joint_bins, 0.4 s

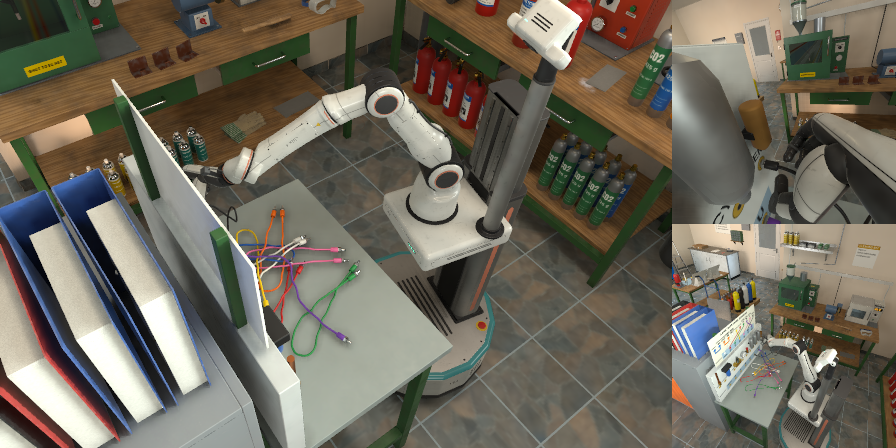R joints 13 29 95 107 -22 -27, 826 -216 189, 65 14 -74, 22 -98 0, 12, tips 24 43 154, 25 91 157, 9 62 102, -14 58 93, -31 56 82. Torso joints 540. Base. Camera 831 953 1409, -26 -58 -77, -92 39 1

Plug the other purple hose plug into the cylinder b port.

136 97 156 137 134 111 22 128 128 128 128 128 128 128 128 130 128 128 128 129 127 129 128 128 128 128
